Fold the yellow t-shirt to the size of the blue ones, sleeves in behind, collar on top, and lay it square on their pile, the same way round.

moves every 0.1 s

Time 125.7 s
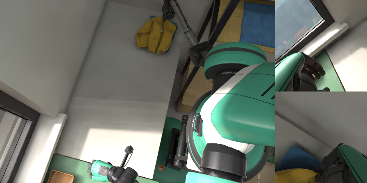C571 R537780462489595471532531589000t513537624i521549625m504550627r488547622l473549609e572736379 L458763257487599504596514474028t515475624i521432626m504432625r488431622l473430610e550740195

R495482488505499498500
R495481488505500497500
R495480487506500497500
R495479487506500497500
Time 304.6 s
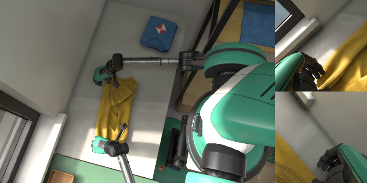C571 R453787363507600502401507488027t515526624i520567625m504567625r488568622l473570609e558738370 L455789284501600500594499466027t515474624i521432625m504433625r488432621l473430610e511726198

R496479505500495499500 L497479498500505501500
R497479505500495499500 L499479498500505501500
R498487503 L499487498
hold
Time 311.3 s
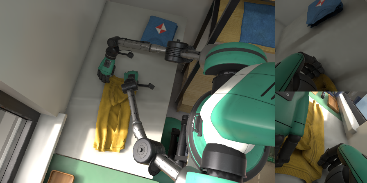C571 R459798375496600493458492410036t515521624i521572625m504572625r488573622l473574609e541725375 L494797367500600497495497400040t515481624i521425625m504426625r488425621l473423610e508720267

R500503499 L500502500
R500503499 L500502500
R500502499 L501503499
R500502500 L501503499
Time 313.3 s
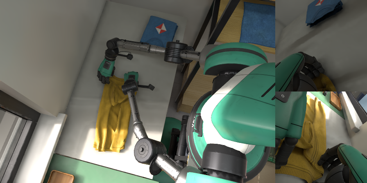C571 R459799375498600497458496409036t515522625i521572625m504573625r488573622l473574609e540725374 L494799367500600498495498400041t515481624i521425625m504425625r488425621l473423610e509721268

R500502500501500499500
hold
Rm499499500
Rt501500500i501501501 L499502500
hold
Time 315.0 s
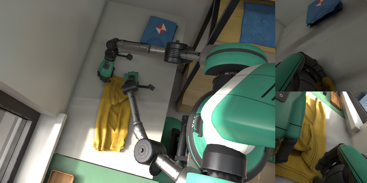C571 R459799374498600497458497409011t515531624i521559626m504556625r488556622l472559609e540725374 L494799367500600498495498400022t514474625i521437625m504438625r488438621l472436610e509721268

Rt500504500i500493499m500495500r500494500l500496500 Lt501492499i500505500m500505500r500504500l500506500
Rt500505500i499499500m500495500r500494500l500496500 Li500505500m500505500r500504500l500506499
Rt500506500m500494500r500494500l500496500 Lt500497500i500506500m500505500r500504500l500506499
Rt500506499m500494499r500495500l500495500 Lt501500500i500506500m500505500r500504500l500506500
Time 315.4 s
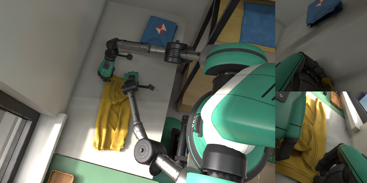C571 R459799374498600497458497409005t515535625i521558626m504552626r488549622l472554609e540725374 L494799367500600498495498400013t514471625i521443626m504444626r488443621l472444609e509721268

R501503502t500507500m500494499l501495500 Li500507500m500505500r500504500l500505500
Rt500507500l501496500 Li500508499m500506500r500504500l500505500
Rt501507500 Lt501499500i500509498m500506500r500504500l501504500
Rt501509499 Lt501496499i500505498m500504499r500505500
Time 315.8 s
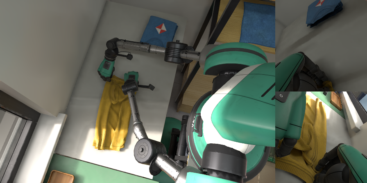C571 R459799375498600497458497409001t514538626i521558626m503550627r488547622l473549609e540725374 L494799367500600498495498400008t514473625i521450626m504450626r488448621l472450609e509721268

Rt501510497i500495499m501495498 Lt502484497i499509497m500504498r500506500
Rt503522492i500488496m501492496 Lt503473491i498514494m501506496l500501500
Rt504531485i499482493m501489494 Lt504466486i498518492m501508495
Rt505533483i499482492m502488493 Li499518491
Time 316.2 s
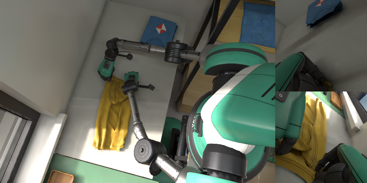C571 R459799375498600497458497409000t515544624i521557626m503544624r488547622l473549609e540725374 L494799367500600498495498400000t514466624i520451625m504452625r488453622l473451609e509721268

Rm502491495 Lm501508496
Rt504529485 Lt505470487i499519491
Rm501496498 L499503499
Rt504514492i497487494 Lm500508496
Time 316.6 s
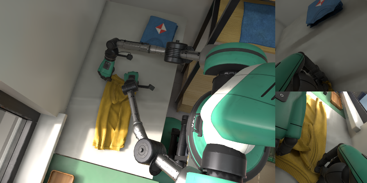C571 R459800375499600497458497409000t513559618i522551624m504540622r488547622l473549609e540725374 L494799367500600498495498400000t515465624i521450625m505452625r488453622l473451609e509721268

Lt504470487
hold
L499502499m500509496
hold
L499503499
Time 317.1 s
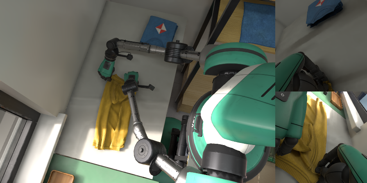C571 R459800375499600497458497409000t513559618i521552624m504540621r488547622l473549609e540725374 L494799367500600498495498400000t515465624i521450625m507452626r488453622l473451609e509721267

Lm498509495
hold
Lt504469487
hold
hold
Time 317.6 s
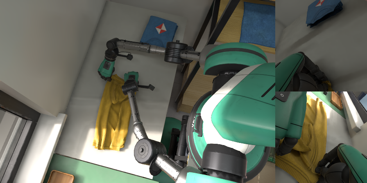C571 R459800375499600497458497409000t513559618i521552624m504540621r488547622l473549609e540725374 L494799367500600498495498400000t514465624i521450626m503454625r488453621l473451609e509721268

Lt504469486m502508496
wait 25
R500497501t505509494i499489495m500501500r500502500l499501501
R500492501t504494501i500499499m499509502r499508500l499507501
R500491500t502474506i500512501m499523504r499518500l499516501
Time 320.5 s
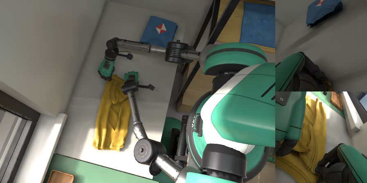C571 R459798375499600498458497409000t513559617i521552624m505540620r487549622l472551610e542726375 L494799367500600498495498400000t514465624i521450626m503455625r488453621l473451609e509721268

R499491500t502468507i501517501m498528505r500520500l499519500
R499493500t501466508i499516502m499526507l501514499
R500495500r501507500l501507499
R500497500i499506501m500516504l501503499
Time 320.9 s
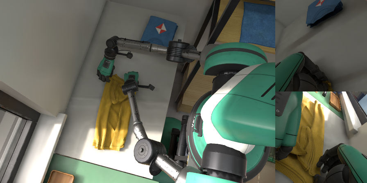C571 R459795375499600498458497409021t515530624i521568625m504564625r488569622l472570609e543726376 L494799367500600498495498400000t514465624i521450626m503455625r488453621l473451609e509721268

hold
Rm500502500
R500501499
hold
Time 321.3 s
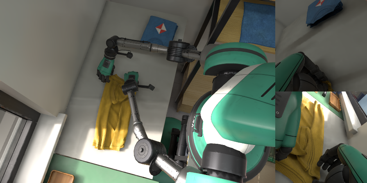C571 R459795374499600498458497409030t515524624i521569625m504569625r488570622l472571609e543726376 L494799367500600498495498400000t514465624i521450626m503455625r488453621l473451609e509721268

hold
R500500500
hold
R500501500
R500502500
hold
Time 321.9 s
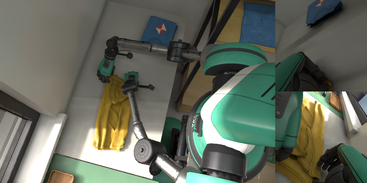C571 R459795374499600497458497409030t515524624i521569625m504569625r488570622l472571609e543726376 L494799367500600498495498400000t514465624i521450626m503455625r488453621l473451609e509721268

R500500500
hold
hold
R501502500
R501504501499500501500
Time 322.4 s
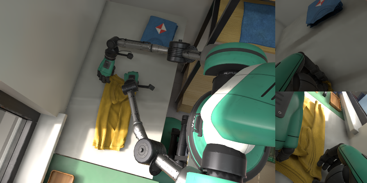C571 R460796374499600497458497409030t515524624i521569625m504569625r488570622l472571609e544727376 L494799367500600498495498400000t514465624i521450626m503455625r488453621l473451609e509721268

R501506501
R501506501
R502505501499500500500
R501505501
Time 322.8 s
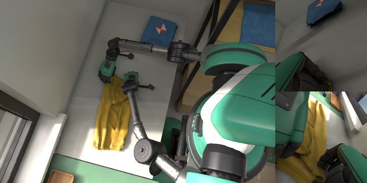C571 R460798374498600496458495409030t515524624i521569625m504569625r488570622l472571609e544727375 L494799367500600498495498400000t514465624i521450626m503455625r488453621l473451609e509721268

R501503500
hold
hold
hold
R499501500
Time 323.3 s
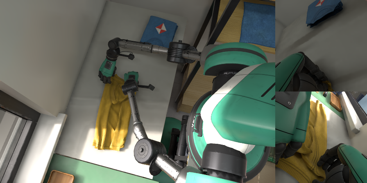C571 R461799374498600496458495409030t515524624i521569625m504569625r488570622l472571609e544727375 L494799367500600498495498400000t514465624i521450626m503455625r488453621l473451609e509721268

R499503500
R500503500
R500503500
R500504500
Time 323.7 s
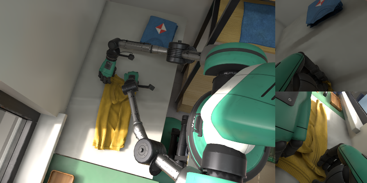C571 R460799374498600496458495409030t515524624i521569625m504569625r488570622l472571609e543727375 L494799367500600498495498400000t514465624i521450626m503454625r488453621l473451609e509721268

R500504500
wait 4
Rm501501501
hold
hold
hold
Rt500504500i500495500m500495500r500494500l500495500
R500503500
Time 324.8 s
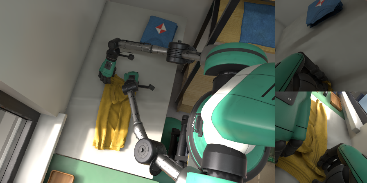C571 R460799374498600496458495409029t515525624i521568625m505568626r488568622l472570609e543727375 L494799367500600498495498400000t514465624i521450626m503454625r488453621l473451609e509721268

Rt500504500i500495500m499494500r500494500l500495500
Rt500504500i500494500m499494500r500494500l500495500
Rt500504500i500494500m500494500r500494500l500495500
Rt500504500i500493500m500494500r500494499l500495500
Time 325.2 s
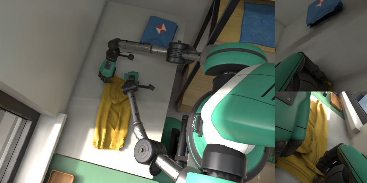C571 R460799374497600496458495409018t515529624i521563626m504561626r488560622l472563609e543727375 L494799367500600498495498400000t514465624i521450626m503454625r488453621l473451609e509721268

Rt500505500i500493499m500494499r500494499l500496500
Rt500505500i500492499m500494499r500495500l500496500
Rt500505500i500492499m500494500r500496500l500496500
Rt500506499m500495500r500495500l500495500
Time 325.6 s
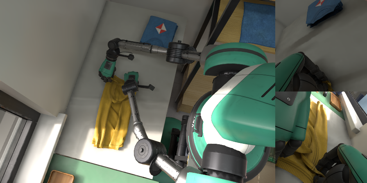C571 R460799374497600495458495409007t515533625i522557626m504554625r488553622l472558609e543727375 L494799367500600498495498400000t514465624i521450626m503454625r488453621l473451609e509721268

Rt500507499i499498499m500495500r500495500l501495500
Rm500494499r500495500l501495500
Rt500507499m500494499l500495500
Rt501508497i500494498m501497498l500496500
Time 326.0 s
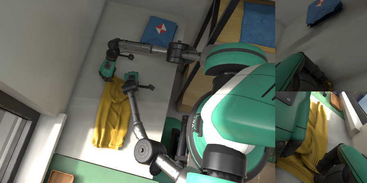C571 R460799374497600495458495409003t515536625i521556626m503550626r488548622l472551609e543727375 L494799367500600498495498400000t514465624i521450626m503454625r488453621l473451609e509721268

Rt502520493i499487496m501494497
Rt503530486i499482493m501491495
Rt504532485i499482493m501490495
R501503501
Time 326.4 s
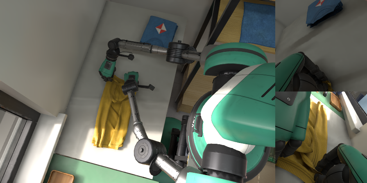C571 R460799374497600496458495409000t516537624i523553625m504551626r488547622l472549609e543727375 L494799367500600498495498400000t514465624i521450626m503454625r488453621l473451609e509721268

hold
Rt503532485m501489495
hold
hold
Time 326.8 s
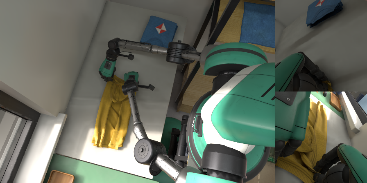C571 R460799374497600496458495409000t517537625i525552626m506551626r488547622l472549609e543727375 L494799367500600498495498400000t514465624i521450626m503454625r488453621l473451609e509721268

Rm499489494
hold
hold
R501504500
hold
hold
R501503500
hold
hold
R501504500
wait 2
R501500499 L499499498
R500496497 L499495496501500500500
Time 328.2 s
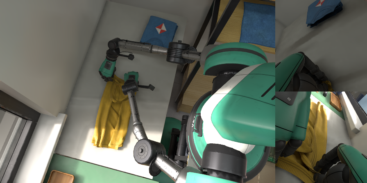C571 R460799374498600496458495409000t517537625i525552626m505551626r488547622l472549609e543727375 L494798367500600498495498400000t514465624i521450626m503455625r488453621l473451609e508721267

R499492496501501500500 L498492495
R498488496 L499489495501501500500
R499486496 L500486495501501500500
R499486495 L500486495501501500500
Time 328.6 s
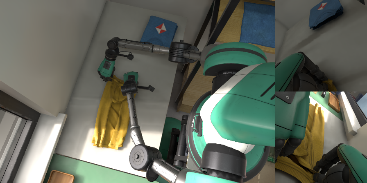C571 R460794372497600497457496410000t517537625i525552626m505551626r488547622l472549609e546728376 L494793365500600500494500400000t514464624i521450626m503455625r488453621l473451609e505721262

R499486495500500499500 L499487495
R498487496 L499488495501501500500
R498489497500501500500 L499489496
R499491497 L499491496
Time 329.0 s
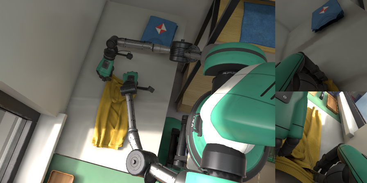C571 R459789370498600497456497410000t517537625i525552626m505551626r488547622l472549609e547728377 L493788363500600501493501400000t514464624i521450626m503455625r488453621l473451609e502721258

R500495498 L500494498
hold
hold
hold
R499493496 L500493496501500499500
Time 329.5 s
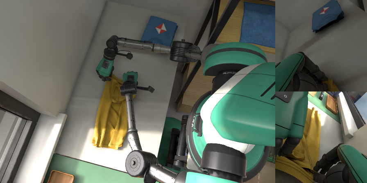C571 R459788370498600497456496410000t517537625i525552626m505551626r488547622l472549609e547728377 L493787362500600501493501400000t514464624i521450626m503455625r488453621l473451609e501721257

R498486493 L499486493502500499500
R498483491501500499500 L498483490502500500500
R498482489 L498483489502501500500
R498481488 L498482488502501500500
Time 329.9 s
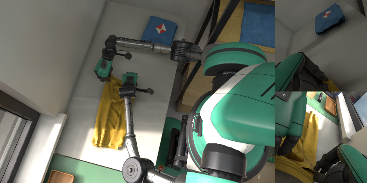C571 R458781366499600498456498410000t517537625i525552626m505551626r488547622l472549609e548728378 L493781359500600504493504400000t514464624i521450626m503455625r488453621l473451609e498720250

R498481488 L498481488502500500500e490494482
R497482486 L497481486502500500500
R497482485501500500500 L497482484502501499500
R497482483 L497483483502501499500
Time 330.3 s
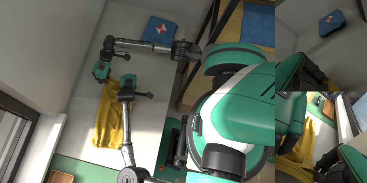C571 R457773361499600499456498410000t517537625i525552626m505551626r488547622l472549609e548728378 L491773353501600508492508401000t514464624i521450626m503455625r488453621l473451609e494718242

R496483481 L497484482502501500500
R496486480500501499500 L496486480503501500500
R496488480 L495488479503501499500
R495490478 L496490478503500499500
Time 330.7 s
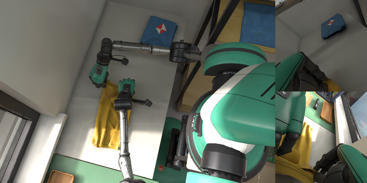C571 R455767352499600499455499411000t517537625i525552626m505551626r488547622l472549609e546728376 L490766344501599512491512401000t514464624i521450626m503455625r488453621l473451609e492717231

R495492476501500500500 L495492476503500499500
R494492473 L494493473503501499500
R494493471501500499500 L494493471503501500500
R494494469 L494494470504501500500
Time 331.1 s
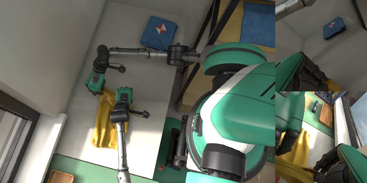C571 R453764341500600501455501411000t517537625i525552626m505551626r488547622l472549609e542728372 L487763333501599517490517402000t514464624i521449626m503455625r488453621l473451609e493716218

R493494469501501500500 L494495469504501499500
R493496469 L494497469503501499500
R494498469 L494498469503501499500
R494501470501500499500 L494501470504501499500e509492471
